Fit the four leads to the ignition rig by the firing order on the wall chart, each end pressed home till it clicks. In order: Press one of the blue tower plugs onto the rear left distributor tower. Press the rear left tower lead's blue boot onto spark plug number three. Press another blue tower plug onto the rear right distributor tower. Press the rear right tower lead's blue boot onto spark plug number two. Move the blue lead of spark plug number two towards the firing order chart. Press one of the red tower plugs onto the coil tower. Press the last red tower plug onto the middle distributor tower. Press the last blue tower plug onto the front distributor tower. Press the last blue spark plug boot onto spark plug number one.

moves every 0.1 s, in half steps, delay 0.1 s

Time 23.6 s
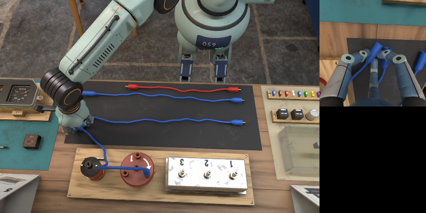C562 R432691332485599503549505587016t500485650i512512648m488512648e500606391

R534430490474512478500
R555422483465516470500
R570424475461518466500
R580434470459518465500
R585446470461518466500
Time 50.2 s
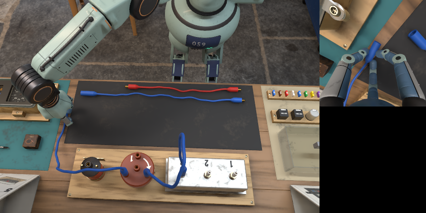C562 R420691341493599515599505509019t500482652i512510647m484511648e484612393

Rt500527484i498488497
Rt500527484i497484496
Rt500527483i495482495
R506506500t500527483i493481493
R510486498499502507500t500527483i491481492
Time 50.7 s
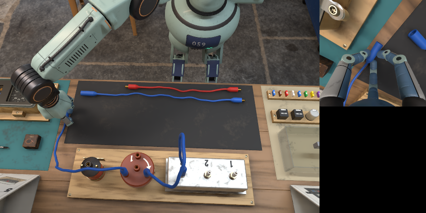C562 R420691341494599515599505509018t500486649i512512648m484511648e484613393

R521464495495504514500
R545438487488502524500t500506498i500493498
R569428479481500532500t500509498i500488497
R585432476476496532500t500513496i499485495
R595442471471492528500t500520491i498484494
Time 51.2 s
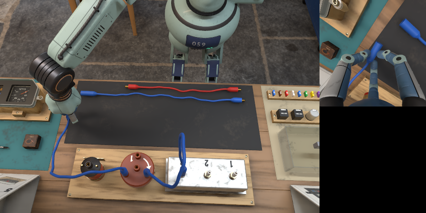C562 R429680338477597506597522506019t500485649i512511648m484512649e498587396

R599452470465490522500t500525487i496483493
R601460468461488518500t500527484i494482493
R602464467458484513500
R602468467458482507500
R599472467458482501500
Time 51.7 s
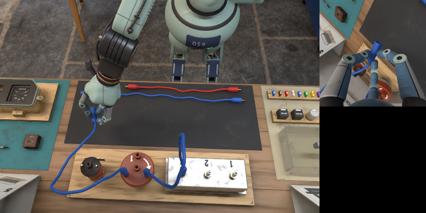C562 R455666329460587470590543504018t500488648i514511647m485515649e521562407

R601474463456480497500
R601476463456478494500
R601482463459476491500
R605488458457476484500
R602488456457476479500
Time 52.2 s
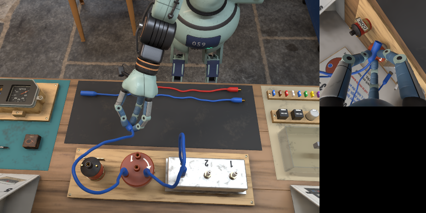C562 R486657317474565429591541504010t500495645i514508647m485510648e532553416

R600488454459474473500t500493504i496499500
R597490454462472470500t500487506i494500499
R595494452465472467500t500481507i491501498
R594498449466470463500t500484505
R593504444468468461500t500498501i500500499
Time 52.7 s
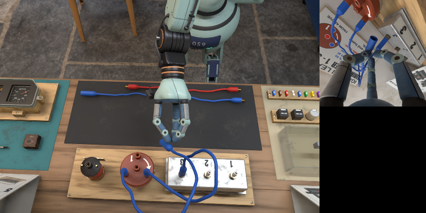C562 R512653306504542409597521514010t500485649i509507646m487503646e531557410

R500500500500500500500t500509497i504500501
Rt500512496
Rt500508497i503500501
Rt500504498
hold
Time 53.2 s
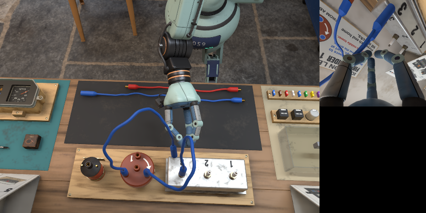C562 R518652304512535407597514518008t500490648i511507647m488503646e531559408

hold
hold
hold
hold
hold
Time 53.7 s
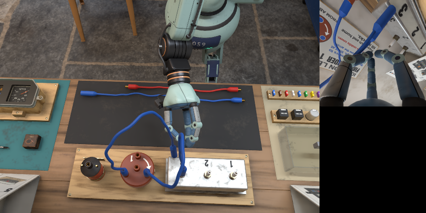C562 R518653304512535407597514518007t500492646i512507647m488503646e531559408

hold
hold
hold
hold
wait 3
R495504506
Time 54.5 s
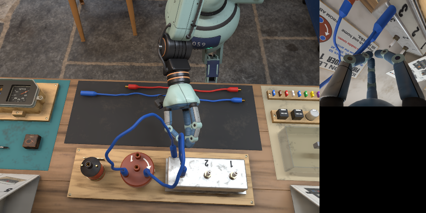C562 R518653303512535407597514518007t500492646i512507647m488503646e531559408

R488508513
R485510516
R488510516
R489510515
R486510515
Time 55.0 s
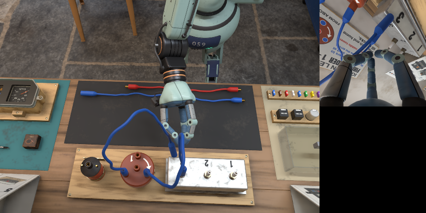C562 R515655307512535407597514518007t500492646i512507647m488503646e529559408

R486510515
R488510516
R488510516
R486508515
R492506509
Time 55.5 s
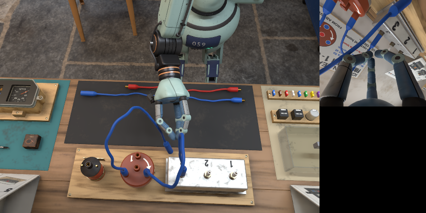C562 R511657311512535407597514518007t500492647i512507647m488503646e527560408

hold
R500500500
hold
R501500501
R507502507
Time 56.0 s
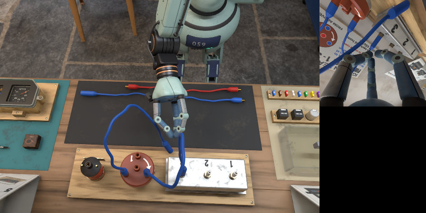C562 R510658312512535407597514518007t500492647i512507647m488503646e526560408

R513502512
R518502516
R519502515
R519504515
R518504516
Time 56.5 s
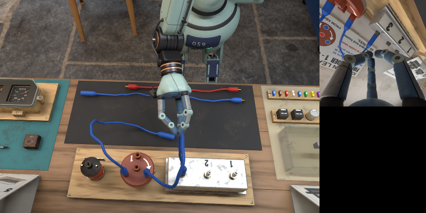C562 R514659315512535407597514518007t500492647i512507647m488503646e527559409

R518504516
R518502516
R518502516
R519504515
R519504515
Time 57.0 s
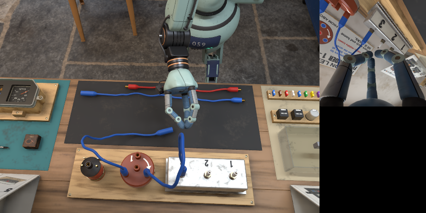C562 R519659320512535407597514518007t500492647i512507647m488503646e529557410

R516502515
R510502510
hold
R500500500
hold
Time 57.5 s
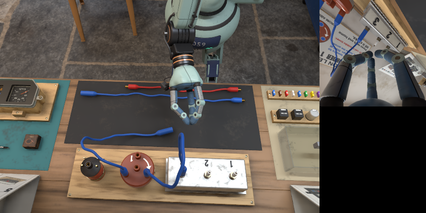C562 R522660323512535407597514518007t500492647i512507647m488503646e531557410

R499502501501502499500t500491500i503502500m498506501
R494508500510508495500t500482500i511506500m490510501
R487514499521518492500
R482518499532530486500
R476518499540542480500
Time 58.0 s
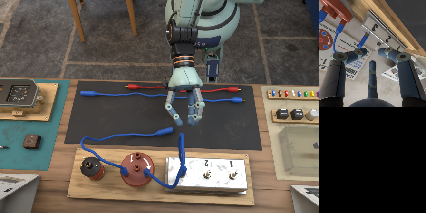C562 R520663323505545411599508510032t500475647i520512647m480511647e532556412

R477516501544548476500
R479514499543550474500
R480514498542546476500
R480514498545544479500
R477514498544546476500
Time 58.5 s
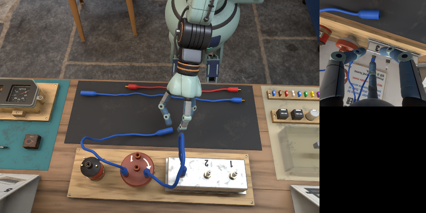C562 R513668323485577438594491467036t500474647i522513647m478513647e538552417

R480514498540550472500
R480514498537554469500
R480516498536554468500
R480520498536554468500
R480524498537554466500
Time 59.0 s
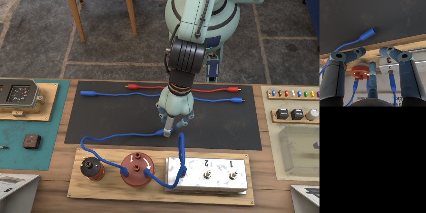C562 R508673324491598481559490420036t500474647i522513647m478513647e533561404

R480530498537552466500
R480536498534548466500
R482542499526532475500
R487540499512514487500
R494524500505506494500
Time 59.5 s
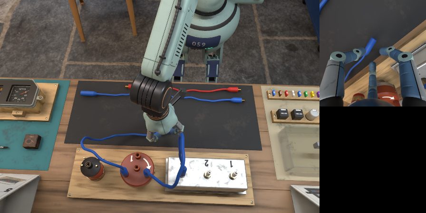C562 R504682324513599507527503404036t500474647i522513647m478513647e524575391

hold
hold
hold
R500502500t500492500i492495500m509495500
Ri492496501m508496501
Ri492495500m509495500
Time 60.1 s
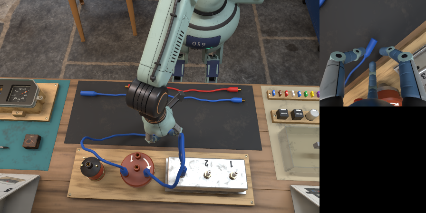C562 R503684324514599508525504403035t500472647i521512647m479512647e522578389

Ri494497499
Rm503498499
hold
hold
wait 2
R500508500499498501500
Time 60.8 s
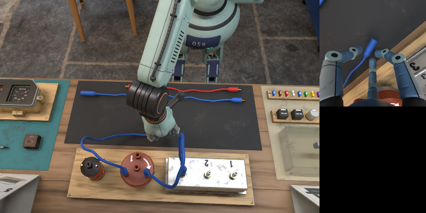C562 R503684324514599508525504403025t500466647i512507646m488507647e522578389

R500518500499496501500
R501526499
R501530499
R500524500
R500516500
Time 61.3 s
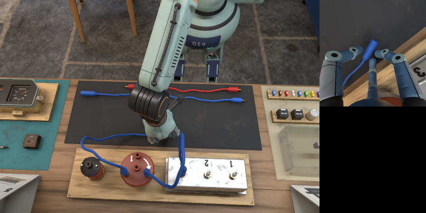C562 R503689324514599508527504404025t500466647i512507646m488507647e522580388

R500508500
hold
hold
Rt500510502
Rt500508503
Rt500509503m500501501
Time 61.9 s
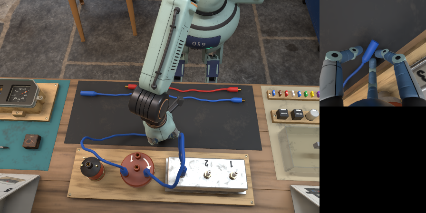C562 R503691324513599508527504404023t500468647i512507646m488506646e522581387

Rt500512500
Rt500512500
Rt500514499
Rt500516497i500498500m500499499
Rt500522492i500497500m500497498
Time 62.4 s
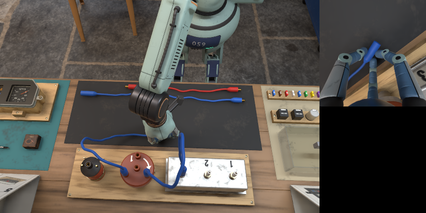C562 R503690324513599508527504404018t500478652i512508647m488508647e522581387

Rt500528487i500495500m500495498
Rt500528485i500492499m500492497
Rt500528484i500488498m500487496
Rt500527483i499485496m502484495
hold
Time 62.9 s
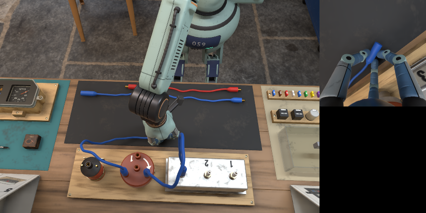C562 R503691324514599508527504404017t500485650i512512648m488513647e522581387

R500504497500500500500
R500500497499498501500
R503482497492492509500
R506460497482484516500
R514440497471472525500
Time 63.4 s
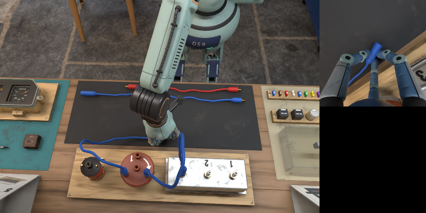C562 R503689324511599506530503405016t500485649i512512647m488513647e523579388

R520430494464462532500
R524432489462456535500
R525442485463454534500
R525452482461454532500
R526454481460452531500
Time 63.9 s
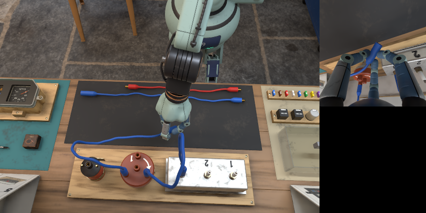C562 R508673320487596473562487423016t500485649i512512647m488513647e534560405

R530456479458456527500
R532460475457460523500
R533464471454460520500
R533468468454458520500
R534472466455456518500
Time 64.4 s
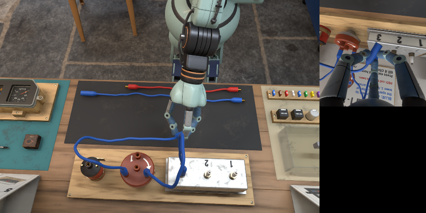C562 R516660313486572432591482462016t500486648i512512647m488513647e539553415

R534478463457454520500
R533482459455454518500
R532488456455454516500
R532496451454454511500
R529504448456458509500
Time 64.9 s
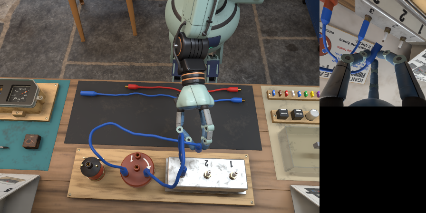C562 R527653302512538408599492509017t500486648i512513648m487513647e535558408

R524514451470472505500
R518520460486488500500
R512514476
hold
hold
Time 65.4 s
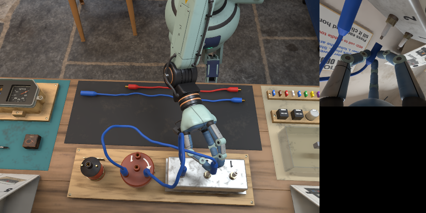C562 R534655291531518407595500531017t500487648i512513648m487513647e530570394

hold
R499500499
hold
hold
hold
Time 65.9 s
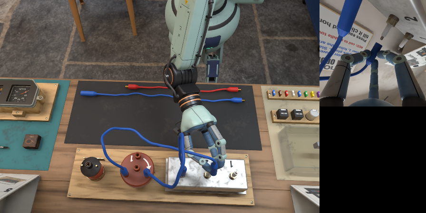C562 R534656291531518406595500531017t500487648i512513648m487513647e530570394

hold
hold
hold
hold
R500500500503500503500
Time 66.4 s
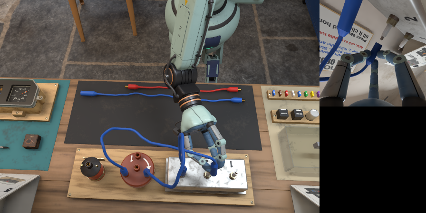C562 R534656291531518406595500531017t500487648i512513648m487513647e530570394

R499500501512500508500
R499500501517500511500
R499498499520500511500
R499500499520500511500
R497500500520500511500
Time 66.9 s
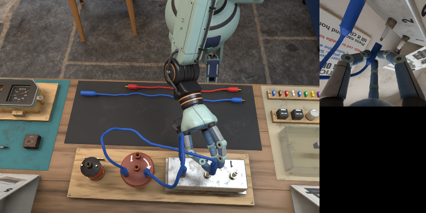C562 R533656291529530409595503531017t500487647i512513648m487513647e531567397

R497502500517500511500
R500506500
R500510500
R500512500t500507499i499492498m502491499
R500510500t500511497i499486496m504485498
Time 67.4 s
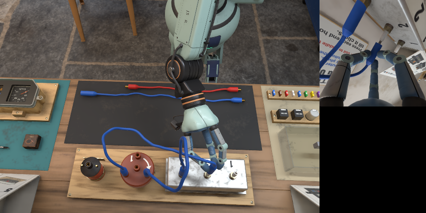C562 R533658291527541413595506532017t500487647i512513648m487513647e533564400

R500510500t500515496i497484495m503483498
R500510500t500519493i495483493m505482496
R500512500t500524489i494482492m507481493
R500512500t500528485i493481492m508481492
R500512500500498503500
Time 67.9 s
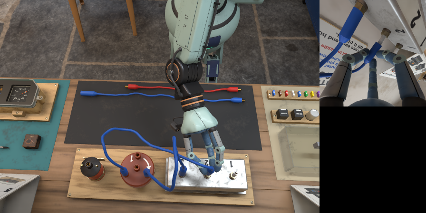C562 R533660291527541413595506532017t500483651i512511647m486508649e532566398

R499512499
R499512501
R500514500
R500516500501500501500
R500516500500500503500
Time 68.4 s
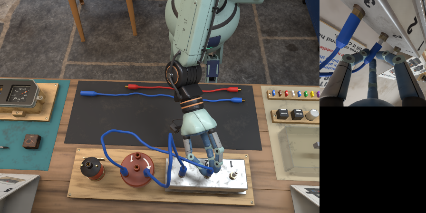C562 R533663291527541413594507533016t500484651i509512647m485508649e532568396

R500518500t500514492i505491500m505498497
R499520499501498501500t500518490i506489500m505498496
R499524499503498503500t500522488
R500520497t500526484i505488499m505495497
R501522499500500503500i504487499m506495497
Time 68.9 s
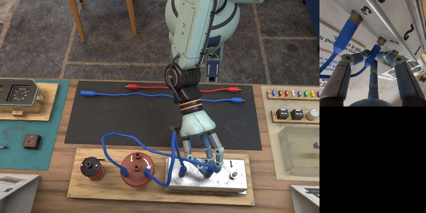C562 R533666291527541413594509534017t500487648i509514647m484513649e531569395

Ri501486498m506494497
R504508498
R504502498
R504500498
hold
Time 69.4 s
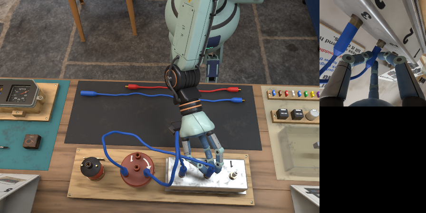C562 R532667291527541413594510533018t500491645i510516648m482516649e531570394

hold
hold
hold
hold
hold
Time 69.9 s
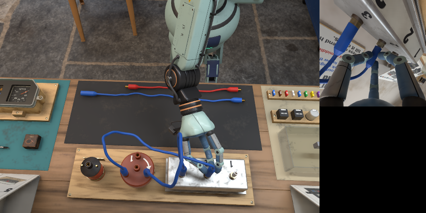C562 R532666291527541413594510533018t500491645i510516648m483517649e531569395

hold
hold
hold
R506502497503498500500
R505502494506498497500
R505502494507500496500
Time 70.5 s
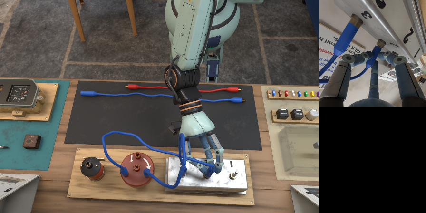C562 R532666291527542413594509534018t500491645i510516648m483517649e531569395

R505504494
R507508496
R507514496
R507518496
R507520496501498501500
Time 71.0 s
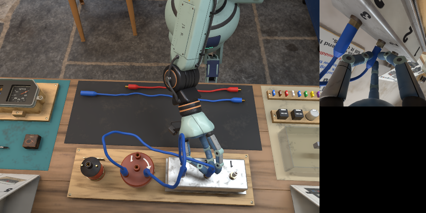C562 R532667291528543414594506534018t500492645i510516647m483517649e531570395

R507524496
R507526496
R507516496
R508508494
R508504494
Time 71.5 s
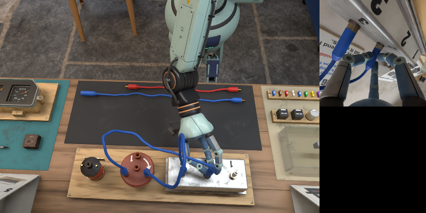C562 R532668291528543414594506534018t500493644i507517647m481517649e530571394

R508504494
hold
hold
R510502495t500499501i501496499m504495498
R508500500t500500501i500499500m500499500
R502490515t500499500i501501500m498501500
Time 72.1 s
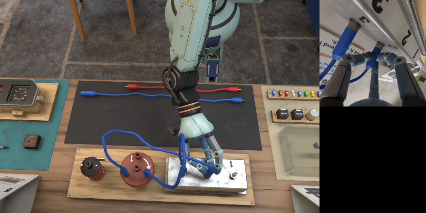C562 R532668291528544415594506534019t500491645i509516647m482517649e531570394

R491478536500500500500t500498499i503503500m496503500
R474470566503506494500t500491499i509504500m493503499
R460468586509516484500t500486501i512500500m495499499
R458476584517534467500t500488501i510497500m499496498
R463486569522550453500i506496500m501495498
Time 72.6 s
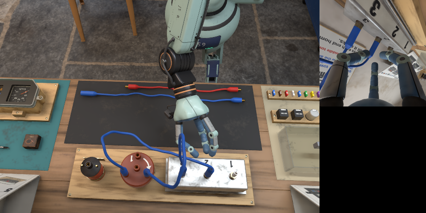C562 R527662304526545415596500529033t500482645i516518647m476519649e530562404

R467492562525558444500i503497500m501496499
R468494558524560443500t500499501
R469498553519560444500
R469500551518564443500i500499500m501499500
R469502548515564443500
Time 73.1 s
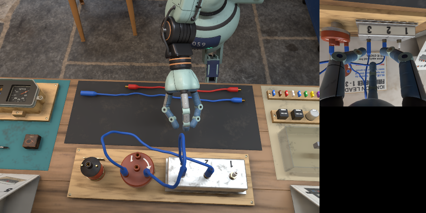C562 R517660321506555417584453475036t500475647i522514647m477514647e534552417

R470504546512566443500
R472506545508566445500t500499500
R472506542505568445500
R472506539504568446500
R473506541504568449500
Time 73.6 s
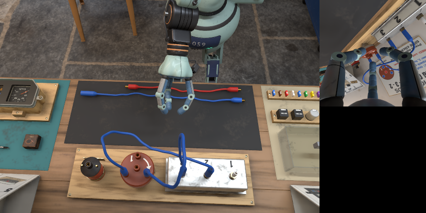C562 R508661333489565425520427434035t500474647i522513647m478513647e537548425

R473508541502568448500
R474508536500570448500
R474510533498572452500
R473510535497574453500
R473510535497574456500
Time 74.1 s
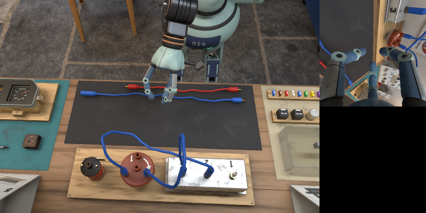C562 R500664344478575437443438446036t500474647i522513647m478513647e538547430

R469514539500572459500
R458522551510564469500
R450526560520558475500
R458524551515562473500
R466518537503574470500
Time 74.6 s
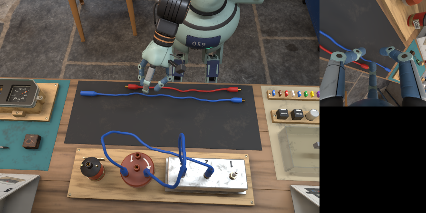C562 R490669357471587459406466494036t500474647i522513647m478513647e537547429

R473516529495580470500
R475516526493582472500
R477518525495582473500
R478520523496582475500
R478522521495584476500
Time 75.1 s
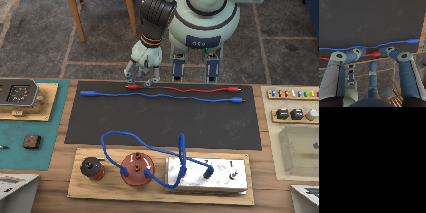C562 R483675366474594478422493562036t500474647i522513647m478513647e533549425

R479524519496584477500
R481528518498584479500
R484530515499580480500
R488532510501558484500
R492532506501534490500
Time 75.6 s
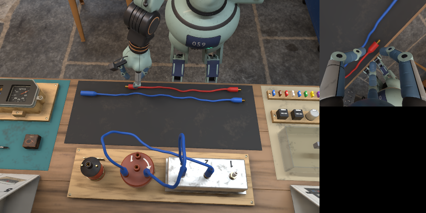C562 R477682371484598493490505599036t500474647i522513647m478513647e525553419

R496520502501516496500
hold
hold
Rt500492500i491495500m509495500
Ri493496501m507496501
